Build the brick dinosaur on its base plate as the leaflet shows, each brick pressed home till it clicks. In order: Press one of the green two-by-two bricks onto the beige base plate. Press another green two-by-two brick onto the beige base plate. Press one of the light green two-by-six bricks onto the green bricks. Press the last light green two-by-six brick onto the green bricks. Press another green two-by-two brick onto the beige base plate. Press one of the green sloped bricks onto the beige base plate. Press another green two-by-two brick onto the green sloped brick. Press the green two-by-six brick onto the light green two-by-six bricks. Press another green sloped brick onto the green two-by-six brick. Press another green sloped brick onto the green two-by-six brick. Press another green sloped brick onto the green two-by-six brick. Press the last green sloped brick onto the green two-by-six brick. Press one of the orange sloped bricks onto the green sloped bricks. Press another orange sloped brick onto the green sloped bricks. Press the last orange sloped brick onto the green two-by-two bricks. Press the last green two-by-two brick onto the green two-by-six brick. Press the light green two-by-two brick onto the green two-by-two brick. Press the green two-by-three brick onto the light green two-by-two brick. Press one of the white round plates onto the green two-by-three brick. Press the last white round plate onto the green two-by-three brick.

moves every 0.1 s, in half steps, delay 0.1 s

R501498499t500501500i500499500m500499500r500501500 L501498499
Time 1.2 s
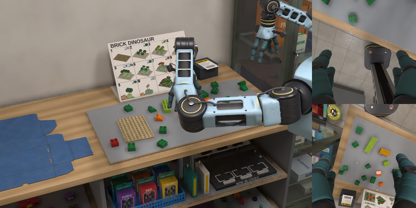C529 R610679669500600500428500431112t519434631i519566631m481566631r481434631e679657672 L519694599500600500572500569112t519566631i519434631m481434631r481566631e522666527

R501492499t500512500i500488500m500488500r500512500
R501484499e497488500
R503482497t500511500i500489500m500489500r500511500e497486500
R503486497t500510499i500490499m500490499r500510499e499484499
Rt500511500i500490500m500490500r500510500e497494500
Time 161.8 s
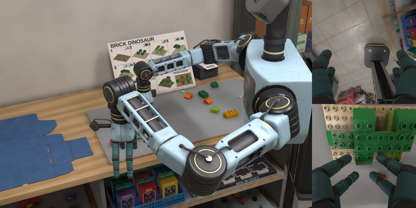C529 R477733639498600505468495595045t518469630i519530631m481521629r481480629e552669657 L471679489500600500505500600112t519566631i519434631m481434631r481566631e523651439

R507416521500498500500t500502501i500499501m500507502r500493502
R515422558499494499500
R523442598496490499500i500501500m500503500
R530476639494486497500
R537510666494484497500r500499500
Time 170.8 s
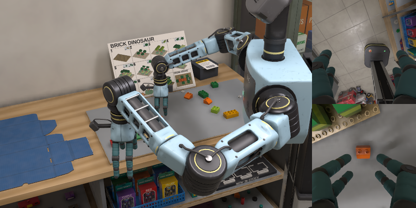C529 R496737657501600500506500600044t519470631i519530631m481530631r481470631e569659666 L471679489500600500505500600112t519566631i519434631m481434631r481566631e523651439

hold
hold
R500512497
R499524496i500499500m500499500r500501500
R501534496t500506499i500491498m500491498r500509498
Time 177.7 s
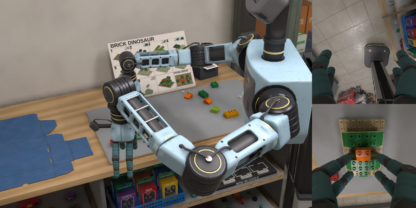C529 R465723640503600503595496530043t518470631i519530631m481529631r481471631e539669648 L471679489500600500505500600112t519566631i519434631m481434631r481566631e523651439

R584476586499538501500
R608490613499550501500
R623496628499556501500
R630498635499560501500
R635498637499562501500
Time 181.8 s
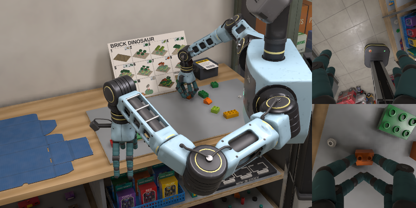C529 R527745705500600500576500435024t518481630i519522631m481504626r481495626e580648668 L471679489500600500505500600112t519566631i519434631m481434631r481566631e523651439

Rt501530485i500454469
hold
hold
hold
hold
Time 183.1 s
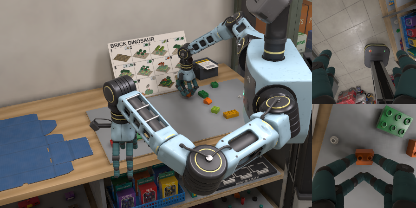C529 R526740704500600500577501436024t519481630i519522631m481504626r481495626e581644669 L471679489500600500505500600112t519566631i519434631m481434631r481566631e523651439

R419366395499460499500
R401370373499450499500t499530485i501453468
R392386362499444499500
R388418358499444499500
R387446356499444499500e419616492
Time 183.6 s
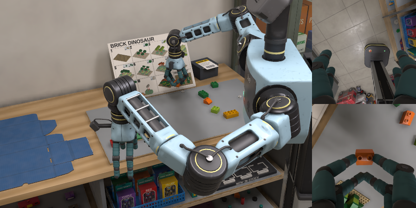C529 R513719687500600500589500455024t519481630i519522631m481504626r481495626e582639668 L471679489500600500505500600112t519566631i519434631m481434631r481566631e522651439

R385472355499444499500e396622479
R384486353499442499500
R381494350500442497500
R381502350501442499500
R388520355501444499500
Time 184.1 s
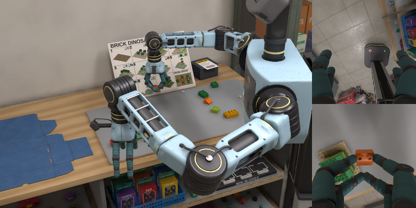C529 R491710660502600500600498491024t518481630i519522631m481504626r481495626e563660664 L471679489500600500505500600112t519566631i519434631m481434631r481566631e522651439

R399540366500448500500
R420560393500460500500
R445572425501472501500
R469570457501484501500
R489558480
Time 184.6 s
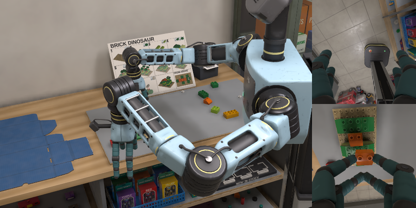C529 R469718633504600501596496527024t518481630i519522631m481504626r481495626e542670650 L471679489500600500505500600112t519566631i519434631m481434631r481566631e523651439

R499538493
hold
hold
hold
hold
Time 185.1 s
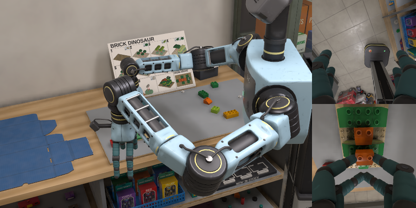C529 R468726630504600501595496530024t518481630i519522631m481504626r481495626e541673647 L471679489500600500505500600112t519566631i519434631m481434631r481566631e523651439

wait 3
R501498501
Rt500529486i501453467
hold
R503500500
hold
hold
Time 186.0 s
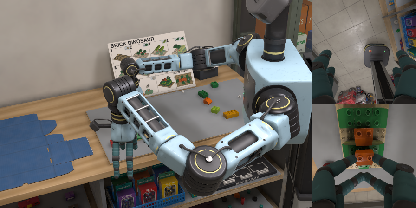C529 R467726630503600501595496530024t518481630i519521631m481504626r481495626e541673647 L471679489500600500505500600112t519566631i519434631m481434631r481566631e523651439

R501502504
R500506508
R499510510
R500510506
R501510501
R503510500
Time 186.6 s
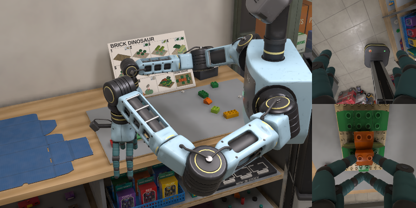C529 R467728632503600501595496530024t518481630i519521631m481504626r481495626e541673647 L471679489500600500505500600112t519566631i519434631m481434631r481566631e523651439

R503514500
R503520500
R503524500
R503524500
R503520500
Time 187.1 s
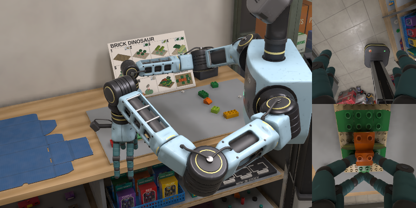C529 R467729632503600502595497530024t518481630i519521631m481504626r481495626e540673646 L472679489500600500505500600112t519566631i519434631m481434631r481566631e523651439

Rt501531483i500454469
hold
hold
R504512501497500500500t500516494i500473489m500483490r500517490
R504504501499500501500t499499500i500499500m500501500r500501500
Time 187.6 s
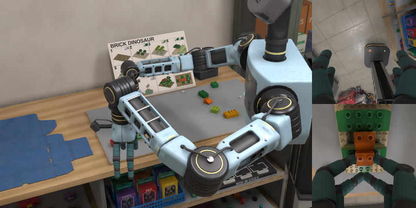C529 R467730632502600503595497530024t519482629i519522631m481504626r481495626e540674646 L472679488500600500505500600112t519566631i519434631m481434631r481566631e522651439

R504502501t499497500i500502500m500502500r500498500
R503500500t500496500i500504500m500504500r500496500
R503496500t500491501i500508500m500515502r500485502
R504494499t501489501i500509500m500518503r500483503
R504486499t501488501i500506500m500517503r500483503
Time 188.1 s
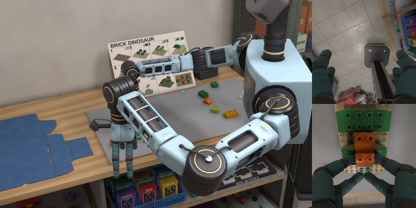C529 R467730632502600502595497530033t518477629i519526631m481510627r481490627e541674647 L471679489500600500505500600112t519566631i519434631m481434631r481566631e523652439

R504478499t501496501i500501500m500511502r500489502
R503464500t500502500i500498500m500507501r500493501
R504454501t500503500i500499500m500505501r500495501
R514448509500498500500t500502500i500499500m500504501r500496501
R532450519500494500500
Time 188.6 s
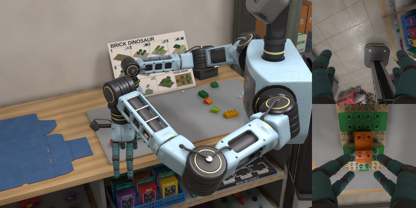C529 R467726632502600502595498530045t519469631i519531631m481527630r481473630e541672648 L471679489500600500505500600112t519566631i519434631m481434631r481566631e523651439

R568462543500486500500
R603478565500480500500
R634490585497474500500
R652496597497472500500
R660496603499470499500
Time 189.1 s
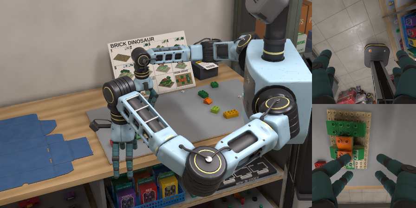C529 R480719641501600502592499539044t519470631i519530631m481530631r481470631e554667659 L471679489500600500505500600112t519566631i519434631m481434631r481566631e523651439

R663496603499468499500
R665496602499468499500
R665496602497468497500
R663498603499470499500
R665506605497470500500
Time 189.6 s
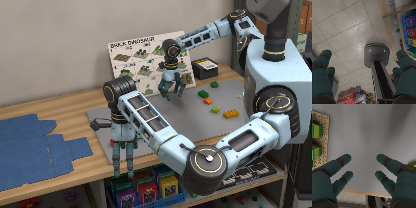C529 R511719661500600502582499557044t519470631i519530631m481530631r481470631e583638668 L472679489500600500505500600112t519566631i519434631m481434631r481566631e523651439

R665526607497470500500
R663550606497470500500
R650572599500472500500
R634584585500476500500
R600578562501482499500
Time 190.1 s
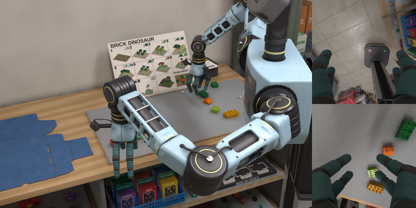C529 R542726682499600499568501573044t519470631i519530631m481530631r481470631e596620662 L472679489500600500505500600112t519566631i519434631m481434631r481566631e522651439

R566562539501488499500
R535538519
hold
R507506501
hold
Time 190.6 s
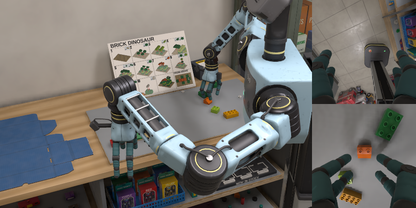C529 R555737691500600499562501579044t519470631i519530631m481530631r481470631e597624664 L471679489500600500505500600112t519566631i519434631m481434631r481566631e522651439

hold
hold
R500512497
R497524497i500499500m500499500r500501500
R499536496t500505499i500491498m500491498r500509498
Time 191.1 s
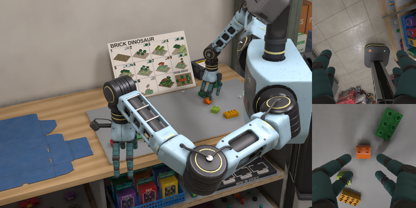C529 R555738691500600499562500579044t519470631i519530631m481530631r481470631e596624664 L471679489500600500505500600112t519566631i519434631m481434631r481566631e522651439

R500538497t500504500i500496500m500496500r500504500
R501530499503500500500t500510498i500485497m500485496r500515496
R501520499t500501501i500501501m500501501r500499501
Ri500502501
Ri500506502
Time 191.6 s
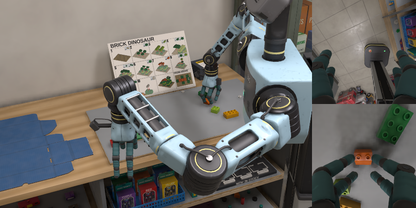C529 R555744691500600500562500578030t519476630i519522630m481521630r481479630e594628665 L471679489500600500505500600112t519566631i519434631m481434631r481566631e522651439

R501500499500500500500i500503501
Rt500506500i500494500m500494500r500506500
Rt500505499i500495499m500495499r500505499
Rt500514496i500479493m500479493r500521493
Rt499500500i500499500m500495500r500505500
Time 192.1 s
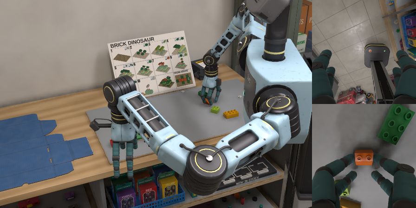C529 R555745691500600500562500578029t519478631i519523631m481521631r481479631e593628666 L471679489500600500505500600112t519566631i519434631m481434631r481566631e522651439

Rt500499500i500501500m500497501r500503501
Rm500501503r500499503
Rt500512496i500482494m500487495r500513495
Rt500524490i500464482m500469482r500531482
Rt500532483i500454469m500461469r500539469
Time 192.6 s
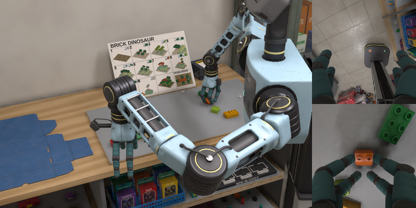C529 R555745691500600500562500578026t519479630i519522631m481509629r481491629e593628666 L471679489500600500505500600112t519566631i519434631m481434631r481566631e522651439

Ri500455470m500469475r500531475
Rt500531484i500454469m500469475
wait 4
R501500496
hold
hold
hold
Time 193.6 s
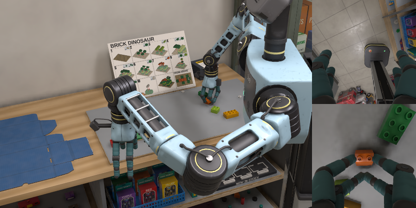C529 R555745691500600500562500578024t519481629i519521631m481505626r481495626e593628666 L471679489500600500505500600112t519566631i519434631m481434631r481566631e522651439

R500486497
R499470496e516486493
R494444491500502500500
R485422484500504500500
R456400461500510500500
R427386437501514499500
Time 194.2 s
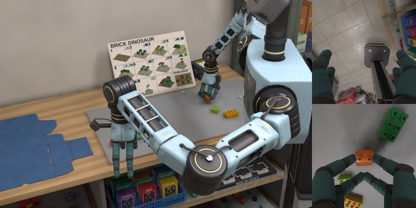C529 R554740690500600500562500578024t519481629i519521631m481505626r481495626e596625664 L471679489500600500505500600112t519566631i519434631m481434631r481566631e522652439

R395380413501520499500
R372382396501526499500
R360396386499528499500e469516514
R355414381499530499500
R354440380500530500500
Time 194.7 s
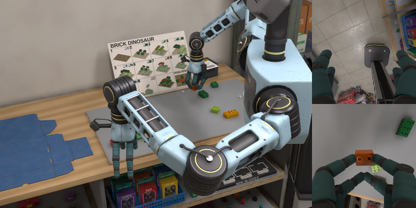C529 R534716674501600502572498569024t519481629i519521631m481505626r481495626e595618662 L471679489500600500505500600112t519566631i519434631m481434631r481566631e522652439

R354464380500530500500
R354484380500530500500
R353494381499532501500e361740499
R353498381499534501500e342730459
R353500379500534500500e325678425
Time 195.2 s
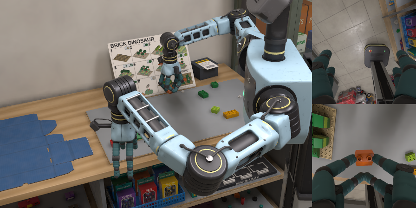C529 R508709653503600502583497556024t519481629i519521631m481505626r481495626e578646668 L471679489500600500505500600112t519566631i519434631m481434631r481566631e522652439

R354510374503532500500e327614409
R360526377503528500500e337570400
R381550396503522500500
R409572419503516500500
R444586449503510503500
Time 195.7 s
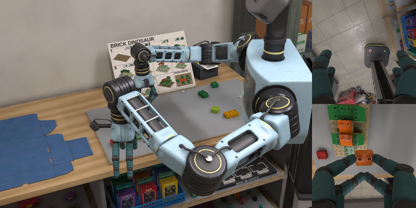C529 R477713629504600500594496535024t519481629i519521631m481505626r481495626e547671653 L471679489500600500505500600112t519566631i519434631m481434631r481566631e523651439

R472590471t500530486i500454468
R490580487
R500564494500502503500
R503542497
hold
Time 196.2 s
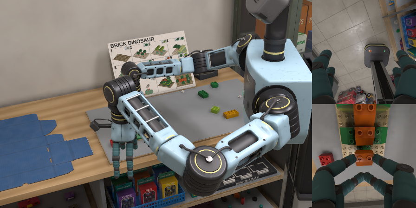C529 R470728622504600501595496531024t519481630i519521631m481505626r481495626e541677645 L471679489500600500505500600112t519566631i519434631m481434631r481566631e523651439

hold
hold
hold
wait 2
R500500506
R500500511499498501500
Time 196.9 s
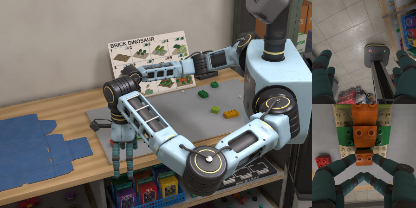C529 R470731622503600501595496530024t519480630i519521631m481505626r481495626e541677645 L471679489500600500505500600112t519566631i519434631m481434631r481566631e523651439

R498502513
R500504511
R501506507
R501506504
R501508501
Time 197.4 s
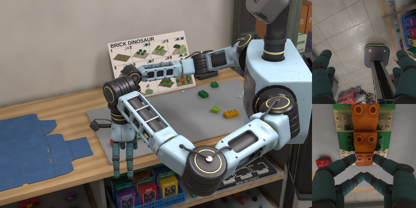C529 R469732624503600500595497531024t519480630i519521631m481505626r481495626e542677645 L471679489500600500505500600112t519566631i519434631m481434631r481566631e523651439

R503510500
R503516500
R503520500
R503522500
R503522500
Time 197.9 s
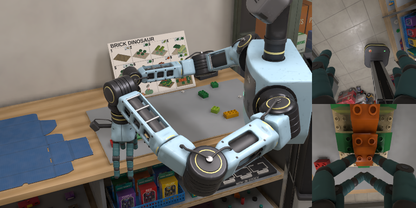C529 R469734624503600501595497531024t519481630i519521631m481505626r481495626e542678645 L472679489500600500505500600112t519566631i519434631m481434631r481566631e523651439

hold
R501518501499500499500
Rt500531484i500455470
hold
hold
R501510501499500499500t500524489i500463480m500475483r500524483
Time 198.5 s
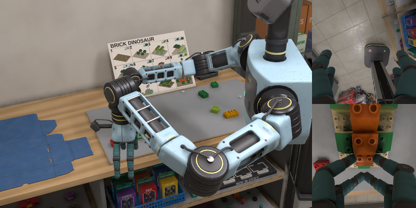C529 R469734624502600502595497531024t519481629i519521630m481505626r481495626e542678644 L472679488500600500505500600112t519566631i519434631m481434631r481566631e522652439

R503504500500500500500t500508497i500486495m500491495r500509495
R503500500t500499500i500501500m500501500r500499500
R503498500t500496500i500503500m500503500r500497500
Rt500495500i500504500m500505500r500495500
R503494500t500489501i500508500m500517502r500483502
R503484500t500492501i500508500m500518503r500482503
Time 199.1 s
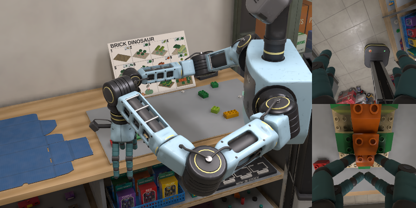C529 R469735624503600502595497531031t519478629i519525631m481508627r481492627e542678645 L471679489500600500505500600112t519566631i519434631m481434631r481566631e523652439

R503470500t500496501i500503500m500516503r500484503
R503448500i500499500m500510502r500490502
R504432501t500500501i500499501m500507502r500493502
R513424510i500499500
R525428526
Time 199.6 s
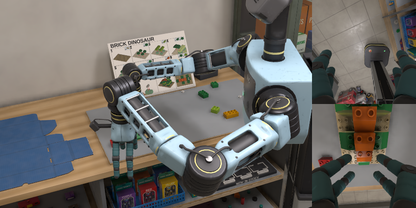C529 R469729624502600502595497531043t519471630i519530631m481526630r481474630e542676646 L471679489500600500505500600112t519566631i519434631m481434631r481566631e523651439

R553448554
R580468584m500501500r500499500
R602486610
R616494627500502500500
R623496634
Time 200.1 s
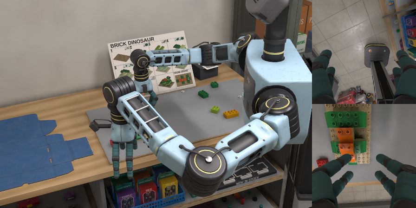C529 R479718636502600502595498531043t519470631i519529631m481530631r481470631e552670656 L471679489500600500505500600112t519566631i519434631m481434631r481566631e523651439

R628498635499502499500
R626496634
R626496634499502499500
R626494634
R626494634
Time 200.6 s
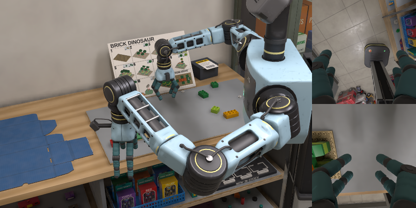C529 R503719662502600501595498530043t519470631i519530631m481530631r481470631e577648668 L471679489500600500505500600112t519566631i519434631m481434631r481566631e523652439

R625494635501502501500
R626494637
R626494637501502501500
R626496637
R628500635500502500500
